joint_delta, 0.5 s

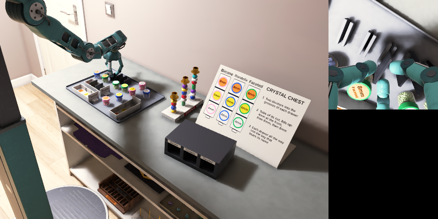R joints -11 38 54 39 -85 101, 572 170 899, 0 0 -100, -1 -100 0, 22, tips 0 -20 152, 17 10 152, -16 10 153. Torso joints 765. Base. Camera -388 -1073 1728, 62 54 -57, 68 -74 3

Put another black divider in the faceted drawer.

R501503482502512492494t500505500i496498500m505497500 B500500500
